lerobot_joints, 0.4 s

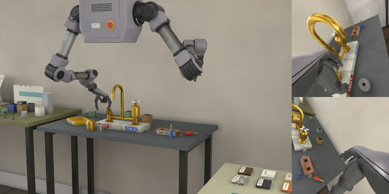R joints -8 38 133 45 -79 -4, 410 -305 358, 0 0 -100, 85 53 0, 96, tips 15 -12 123, 26 105 124, 5 106 125, -16 106 122, -40 102 103. L joints -21 21 111 46 -60 -47, 327 285 146, 1 0 -100, -69 73 -1, 51, tips 15 -13 124, 23 -80 125, 5 -80 126, -11 -40 66, -27 -38 60. Torso joints 713. Base. Camera -1658 -1075 561, 88 46 -14, 47 -89 0
{"right_j1.pos": -7.7, "right_j2.pos": 37.9, "right_j3.pos": 132.9, "right_j4.pos": 45.2, "right_j5.pos": -78.6, "right_j6.pos": -4.3, "right_grip.pos": 100, "right_thumb_x.pos": 15.0, "right_thumb_y.pos": -12.1, "right_thumb_z.pos": 123.1, "right_index_x.pos": 25.9, "right_index_y.pos": 105.4, "right_index_z.pos": 124.4, "right_middle_x.pos": 5.0, "right_middle_y.pos": 106.3, "right_middle_z.pos": 125.3, "right_ring_x.pos": -16.1, "right_ring_y.pos": 106.2, "right_ring_z.pos": 121.7, "right_little_x.pos": -39.7, "right_little_y.pos": 102.0, "right_little_z.pos": 103.2, "left_j1.pos": -21.4, "left_j2.pos": 21.0, "left_j3.pos": 111.0, "left_j4.pos": 45.7, "left_j5.pos": -60.1, "left_j6.pos": -46.8, "left_grip.pos": 54, "left_thumb_x.pos": 15.0, "left_thumb_y.pos": -13.3, "left_thumb_z.pos": 124.2, "left_index_x.pos": 23.5, "left_index_y.pos": -79.8, "left_index_z.pos": 125.4, "left_middle_x.pos": 5.0, "left_middle_y.pos": -79.7, "left_middle_z.pos": 125.6, "left_ring_x.pos": -11.3, "left_ring_y.pos": -39.8, "left_ring_z.pos": 66.2, "left_little_x.pos": -27.1, "left_little_y.pos": -37.9, "left_little_z.pos": 59.7, "t1.pos": 712.6, "forward.pos": 0.0, "left.pos": 0.0, "turn_left.pos": 0.0}

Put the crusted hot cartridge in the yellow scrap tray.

{"right_j1.pos": -7.7, "right_j2.pos": 37.9, "right_j3.pos": 132.9, "right_j4.pos": 45.2, "right_j5.pos": -78.7, "right_j6.pos": -4.3, "right_grip.pos": 100, "right_thumb_x.pos": 15.0, "right_thumb_y.pos": -12.0, "right_thumb_z.pos": 123.1, "right_index_x.pos": 25.9, "right_index_y.pos": 105.4, "right_index_z.pos": 124.4, "right_middle_x.pos": 5.0, "right_middle_y.pos": 106.3, "right_middle_z.pos": 125.3, "right_ring_x.pos": -16.1, "right_ring_y.pos": 106.2, "right_ring_z.pos": 121.8, "right_little_x.pos": -39.7, "right_little_y.pos": 102.0, "right_little_z.pos": 103.2, "left_j1.pos": -9.3, "left_j2.pos": 22.6, "left_j3.pos": 108.8, "left_j4.pos": 47.6, "left_j5.pos": -68.4, "left_j6.pos": -42.4, "left_grip.pos": 54, "left_thumb_x.pos": 14.9, "left_thumb_y.pos": -13.4, "left_thumb_z.pos": 124.2, "left_index_x.pos": 23.7, "left_index_y.pos": -80.3, "left_index_z.pos": 125.4, "left_middle_x.pos": 5.0, "left_middle_y.pos": -80.2, "left_middle_z.pos": 125.5, "left_ring_x.pos": -11.4, "left_ring_y.pos": -39.8, "left_ring_z.pos": 65.9, "left_little_x.pos": -27.4, "left_little_y.pos": -38.0, "left_little_z.pos": 59.2, "t1.pos": 712.5, "forward.pos": -0.1, "left.pos": -0.1, "turn_left.pos": 0.0}
